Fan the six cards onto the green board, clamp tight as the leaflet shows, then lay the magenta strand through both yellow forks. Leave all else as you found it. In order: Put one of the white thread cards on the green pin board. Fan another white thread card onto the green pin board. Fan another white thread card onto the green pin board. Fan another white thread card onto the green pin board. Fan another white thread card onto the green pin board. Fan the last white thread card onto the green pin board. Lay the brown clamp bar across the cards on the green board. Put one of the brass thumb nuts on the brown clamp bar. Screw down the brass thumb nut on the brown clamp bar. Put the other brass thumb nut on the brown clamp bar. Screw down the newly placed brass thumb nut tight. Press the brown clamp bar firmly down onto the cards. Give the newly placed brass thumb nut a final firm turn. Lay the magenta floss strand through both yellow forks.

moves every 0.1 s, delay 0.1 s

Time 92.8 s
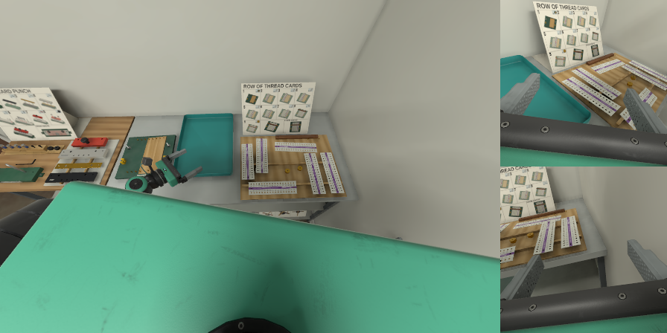C560 R631671272509518598600498492110e553632169 L446650346573517567568499426110e398635217 E510560

hold
R497503510499499498500 L502497505504501505500
R492509526498499495500 L505494514510502512497
R488514543496498492500 L508492521513502517500
R484518554494497490497 L509492524515503519500
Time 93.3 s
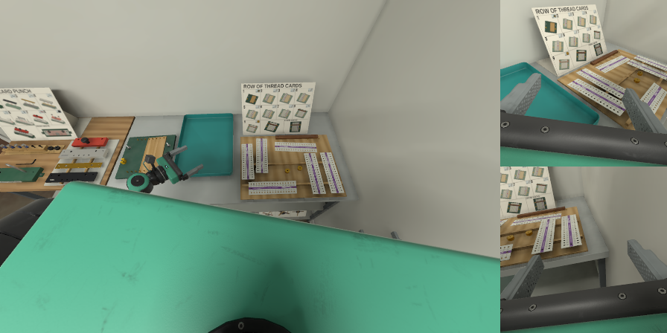C560 R628675282508521597599491494110e554635174 L448648351571520567565517426107e397636222 E510560

R482520559494497488500 L509491524517503520500
R482521560494497488500 L510489525518503521497
R482513560495497487500 L509486525519503522500
R481500560497496484497 L508483524520503523500
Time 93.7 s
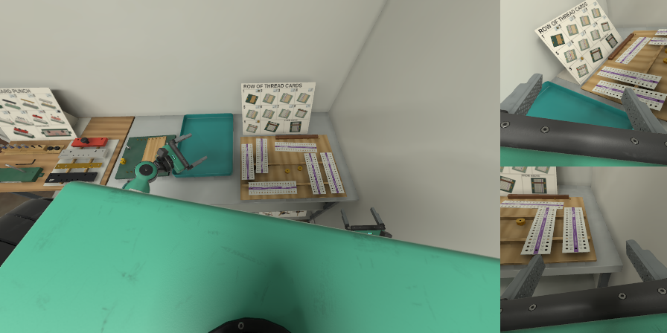C560 R620683308508527596596473500107e558643186 L452643362568523570550555433104e395638233 E510560

R480492561499496482500 L508481522520503522500
R480490561500497481500 L507479521521503521496
R480487560501497481500 L507478520521503521500
R479482558501497481500 L507477519521503521500
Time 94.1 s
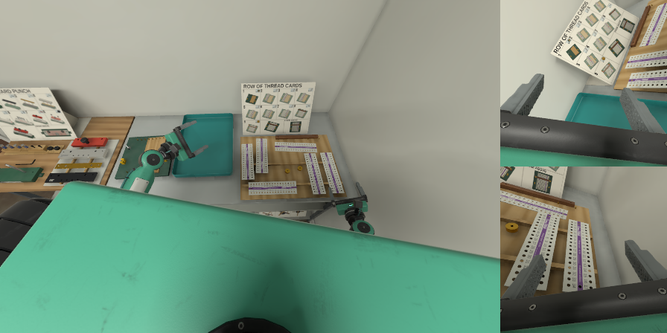C560 R612679334510525596585448505104e559649202 L455635371564522574524585453100e392638243 E510560

R479475555503497480500 L507476517521503520500
R478467551505498480497 L506475516522503520497
R478462549506498479500 L507475514522503520500
R477460549507498479497 L507473513522503520500
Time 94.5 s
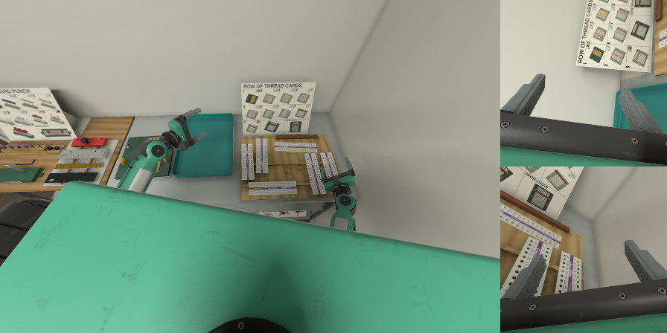C560 R602666357513516598565424504101e556652219 L458625379561517577495598483097e389637252 E510560

R475459547508498479500 L507473511522502519500
R473456543509498479500 L508473509522503519497
R472452536510498479500 L509472507522503519500
R470448531512498479500 L509472506522503518500
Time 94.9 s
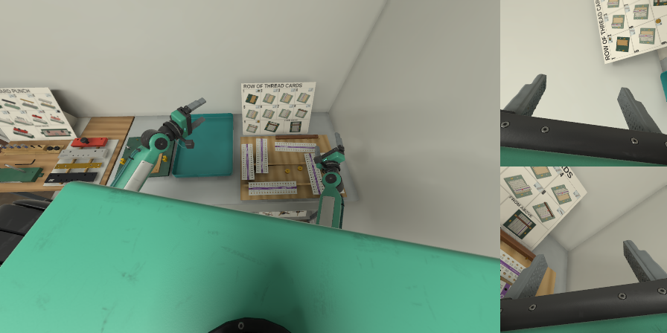C560 R591647376513499599538408494100e559653232 L461614383561508579467593516094e385633261 E510560

R468446529513498480497 L509473504522503518500
R467446529513498480500 L509472503522503518496
R465446527513498479500 L509473501522503518500
R464447522513498479500 L509475500522503517500
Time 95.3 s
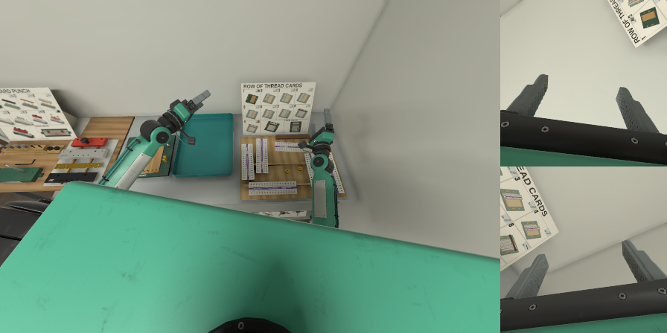C560 R576625389507478597508403477097e567652244 L464603386564499577446571545090e378625269 E510560

R460446515515498480500 L509475498523503517500
R457446509516497480500 L509475497523504518497
R455447505517497480497 L510477495522504518500
R453447503517497479500 L510479494522504517500
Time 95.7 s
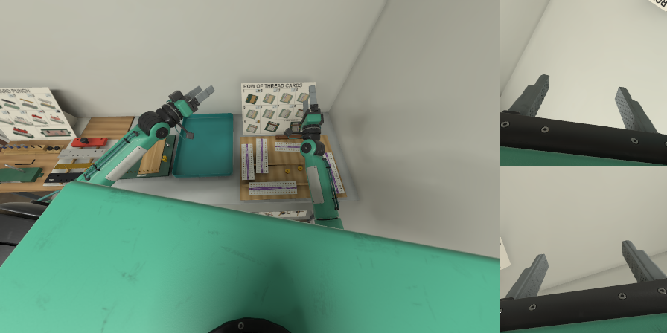C560 R558602395494456590481412456094e577649256 L468593385569491572435536567087e369614276 E510560

R453448502518497479500 L510480492522504517500
R452449501518497480500 L509480492522503517497
R450455495518497479500 L508482491522504517500
R446461487519496479500 L508484489522504517500
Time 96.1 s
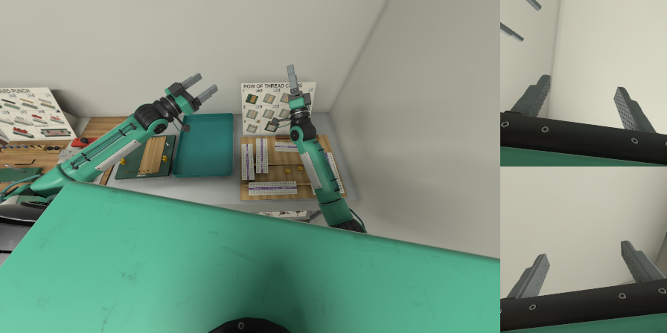C560 R537581396474439575459437435094e584641271 L471585382575487564435495575084e363601282 E510560

R445466481521495478497 L507487488521504517500
R444467479521495478500 L507488488521505516497
R444468479521495478500 L506489488522505516500
R443469480521495478500 L506491488522504517500
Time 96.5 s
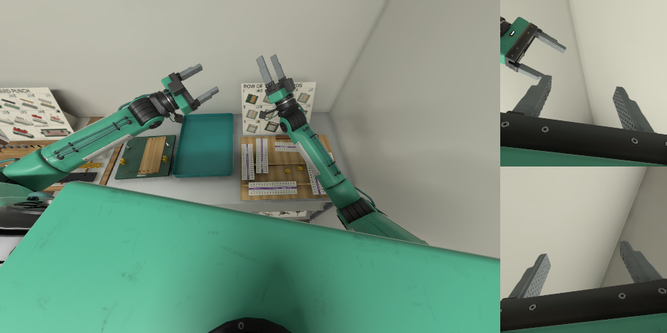C560 R512567388449432553449474418091e592631286 L474581378582487555445456571081e358589286 E510560

R447478478520495478500 L505493487521504517500
R452492475520495478500 L503495487520505517497
R456502473520494478497 L501497486520505517500
R457504473520494478500 L500499487521505517500
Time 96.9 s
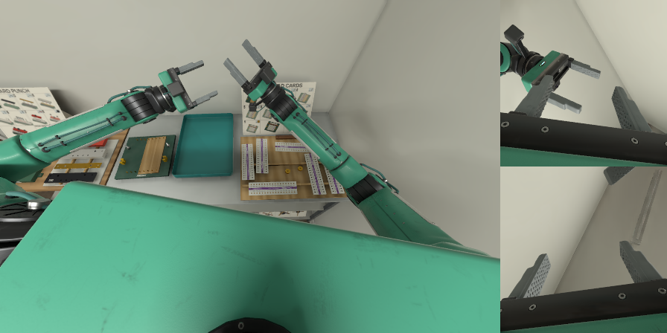C560 R490562378425440529454516413090e597616299 L475579373588493546465425556078e355577288 E510560

R457505474520494478500 L500501487520506517500
R457506474520494478500 L498502488520506517497
R461510477520495478500 L496503488519505517500
R469516480519495478500 L495504488519505517500
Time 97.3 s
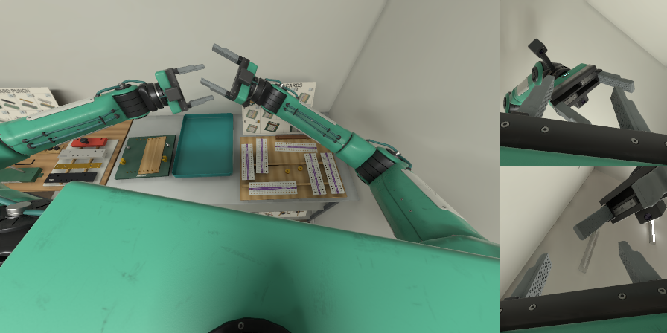C560 R472566369408462507472553420088e598599311 L474580369592503538490406532075e353568287 E510560

R476522483518495477500 L494505489519506517500
R482527486518495477497 L493507490518506517497
R485530489518495477500 L490508491517506517500
R485531490518495477500 L488508491517506518500
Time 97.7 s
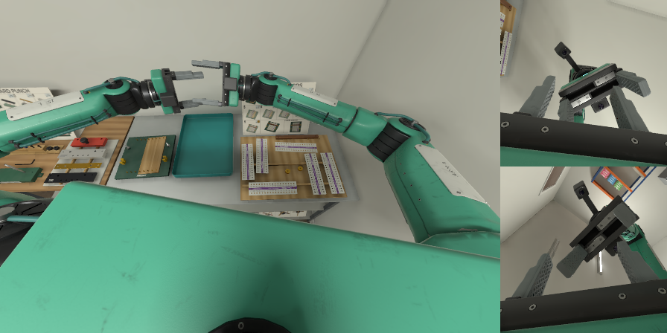C560 R463577363400494494499578437085e598580319 L470583365593517533516401505072e351562284 E510560

R486531490518495477500 L486509492517506518500
R488531490518495477500 L486510492516506517497
R496530497518496477500 L484510493515506517500
R508529506517497477497 L482510493515506518500
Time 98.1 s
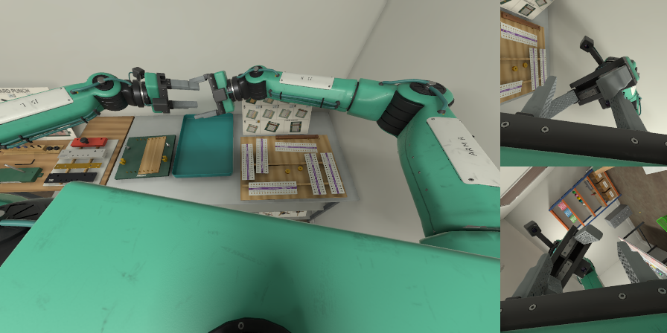C560 R458591361405530491531586460085e593559324 L463587363590533530540411479069e349558280 E510560

R516528512516498477500 L480510494515506518500
R518528514516498477500 L479510495514506517497
R518528513516498477500 L477509496513506517500
R518528514516498476500 L476510496513506518500
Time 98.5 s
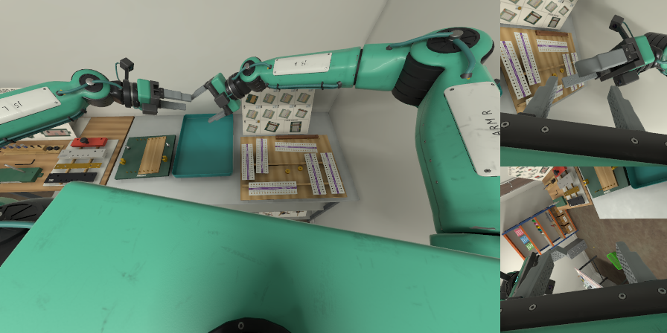C560 R464603367420560499560578481082e585538325 L454592361582548531557430458066e347554274 E510560

R520525516516499476500 L474510495512505518500
R523520518516499477500 L473509495511505518497
R529513521515500477497 L472508496511506518500
R535505526515502477500 L471508496510506518500
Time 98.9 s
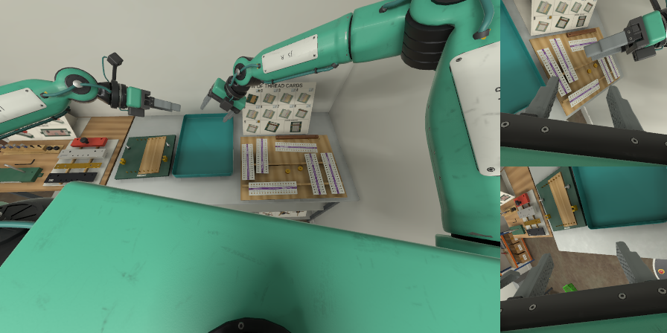C560 R474612375445582514583556498080e571520322 L442596360570563535568456442063e346550268 E510560

R539500529515502478500e467468487 L469507496509505518500
R539499528515502478500e472478489 L468506496509505518500
R539499528515502477500e472485491 L470506496508504517500e499496487
R538498529515502477500e471490492 L474505497507504515497
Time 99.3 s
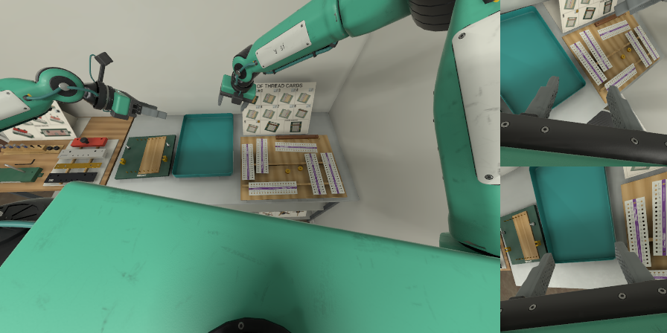C560 R490612388475590535597525504079e559508317 L428600359555574539572482433063e346546261 E510560

R534497525514502480500e475495494 L477503498506503513500
R527497519511502484500e482500497 L479504498505503511500
R518498511507502490500e489503500 L486502498504502508500
R508499504503501496500 L495500498
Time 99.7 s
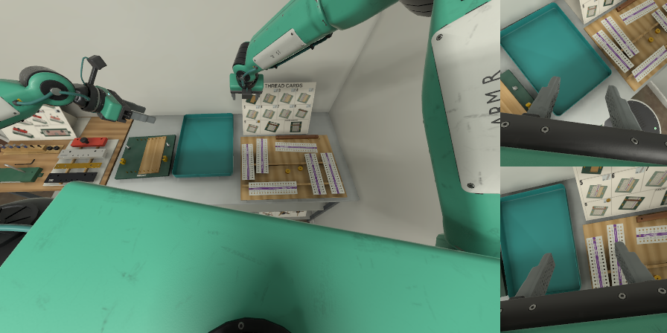C560 R502611397497587549600502504079e552506315 L419602359545579543570499429060e346545257 E510560

R502500499
hold
hold
hold
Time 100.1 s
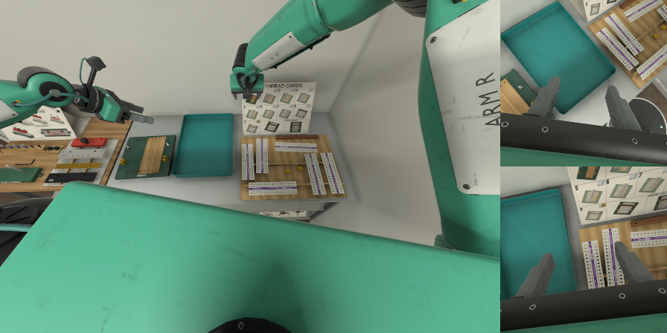C560 R502612398498587550600501504079e551506314 L419602359544579543570500429060e345545256 E510560

R501499498
R502498497 L502498497
R502498496
hold
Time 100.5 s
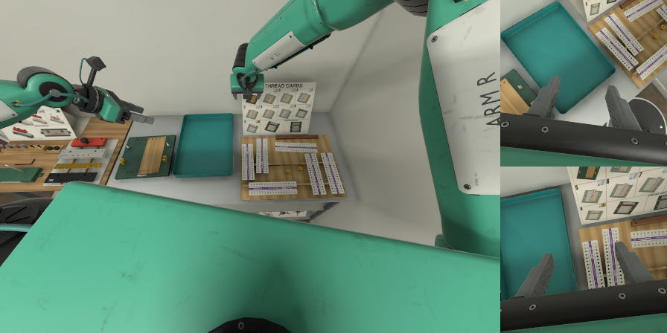C560 R502611397498587550600501504079e552505314 L419602358544579543570500429060e345544256 E510560

L501498498
hold
hold
R501501499 L501501498
R501504499e499509502 L501504498e500506502
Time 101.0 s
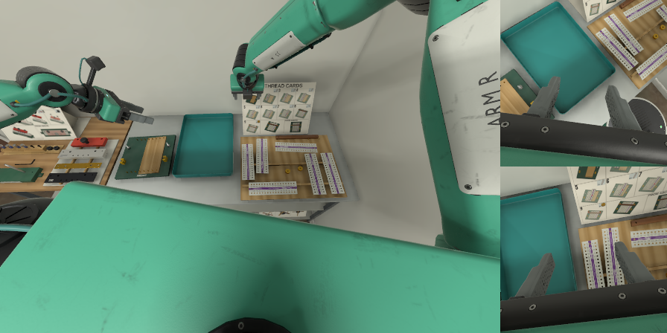C560 R502612397498587550600501504079e552505314 L419602358544579543570500429060e345544256 E510560

R501508498e500513501 L501508499e500511502
R501512498e500517501 L501512499e500515503
R501515499e500520501 L501515499e500518502
R501519499e500524502 L501519498e500522502
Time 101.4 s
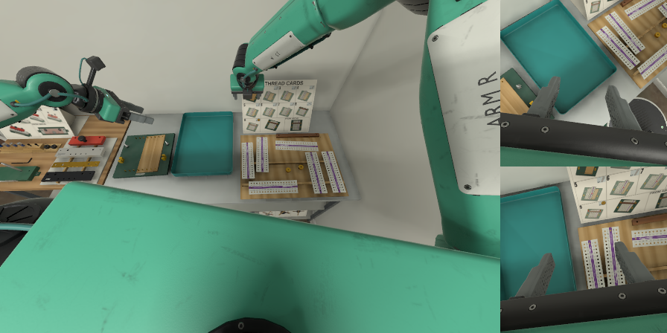C560 R502611397498587550600501503079e551505314 L419601358544579543570500429060e345544256 E510560

R501523498e500526502 L501523498e500523502
R501525498e498527503 L501525499e500523503
R501524498e498526503 L501524499e500522503
R501521499e499524502 L502521499e500521503
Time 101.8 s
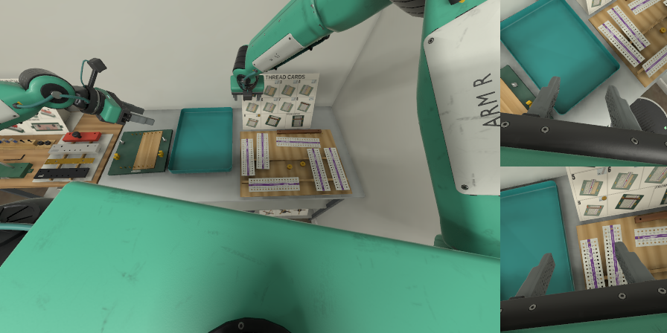C560 R502613397498587549600501504079e551506315 L419603358544579543570500429060e345544257 E510560

R501519499e500523502 L502519498e500521502
R501518498e500523501 L501517498e500521502
R501518498e500523501 L501518498e500522502
R501519498e500524502 L501520498e500522502
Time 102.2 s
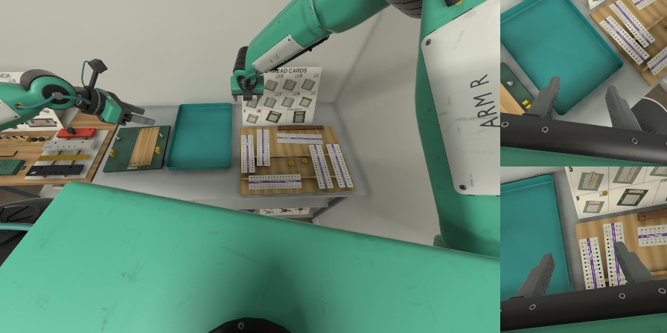C560 R502613397498587550600501504079e551506315 L419603358544579543570500429060e345544257 E510560

R501519499e500524502 L501519499e500521503
R501520499e500524502 L501520499e500521503
R501520498e500524502 L501520499e500522502
R500519498e500523501 L501518499e500522502
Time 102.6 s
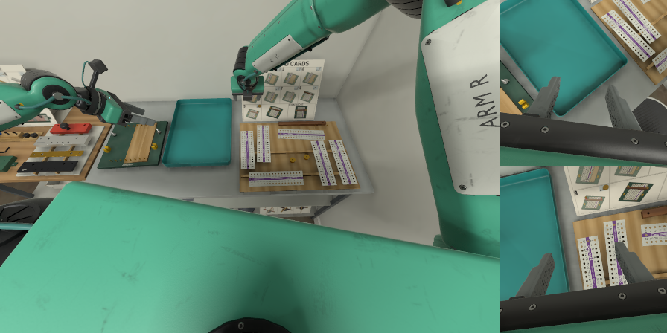C560 R502613397498587550600501504079e551506315 L419603358544579543570500429060e345544257 E510560

R501518499e500523501 L501518499e500522502
R501520499e500524502 L501520498e500522502
R501518499e500523502 L501518498e500521502
R501518498e500522501 L501517499e500520502
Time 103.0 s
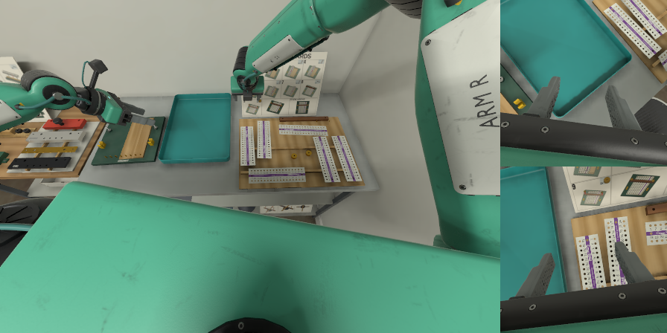C560 R502613397498587549600501504079e551506315 L419603358544579543570500429060e345545257 E510560

R501519498e500523501 L501519499e500521502
R501520498e500525502 L501520499e500522502
R501520499e500525502 L501520499e500522502
R501520499e500525502 L501521499e500522502
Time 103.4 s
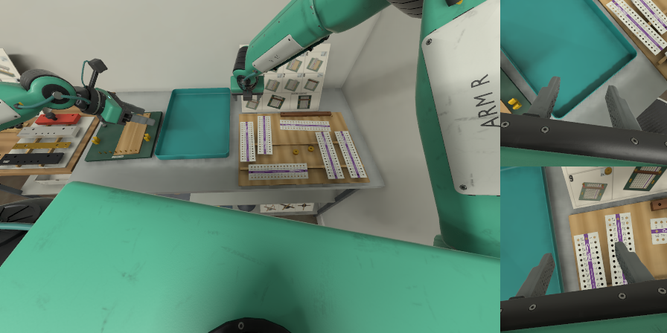C560 R502613397498587550600501504079e551506315 L419603358544579543570500429060e345544257 E510560

R501521499e500525502 L501521498e500523502
R501520498e500524502 L501520498e500522502
R501518498e500523501 L501518499e500521502
R500520499e499525501 L501520499e500523502
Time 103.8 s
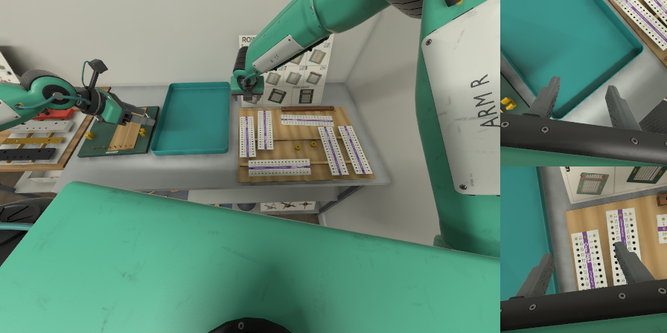C560 R502613397498587550600501504079e551506315 L419603358544579543570500429060e345544257 E510560

R501522499e500526502 L500521499e500524502
R501521499e500525502 L500520499e500523502
R501519499e500523501 L501520499e500522502
R501519498e500524501 L501520498e500522502
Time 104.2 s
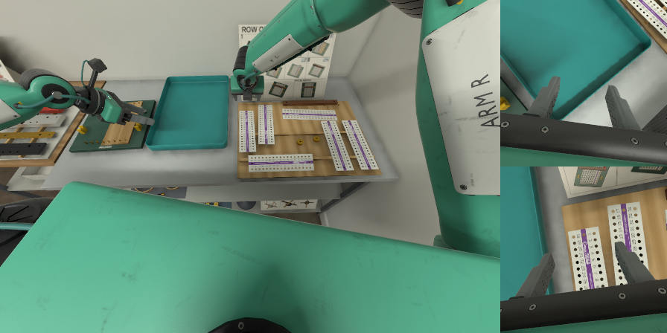C560 R502613397498587550600501503079e551506315 L419603358544579543570500429060e345544257 E510560

R501520498e501524501 L501519498e500523501
R501518499e501524501 L501517499e500523501
R500514499e502521501 L501514499e500522501
R500510499e501516501 L501511499e500516501
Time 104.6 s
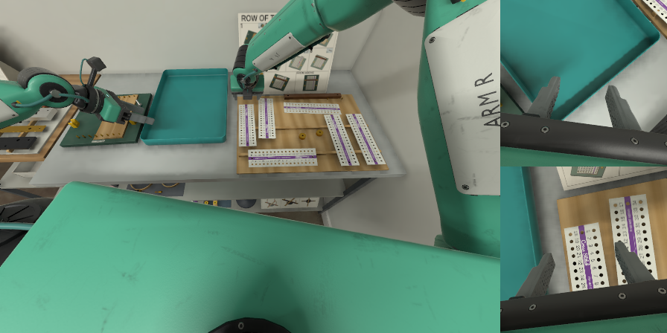C560 R502611397498587550600501504079e551505314 L419601358544579543570500429060e345544257 E510560

R501506499e500510501 L501506499e500509502
Re499506502
hold
hold
hold
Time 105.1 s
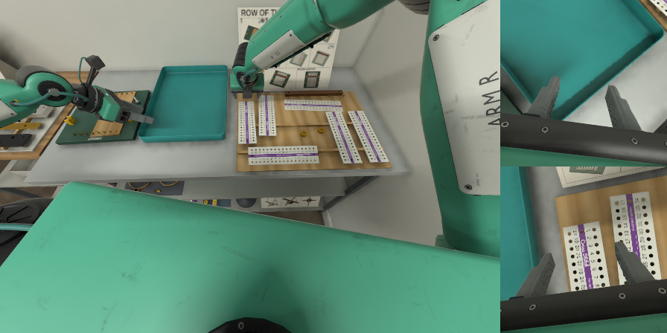C560 R502611397498587550600501504079e551505314 L419601358544579543570500429060e345544257 E510560

R501500499 E507495
E529479
E558459
E580444
E581443
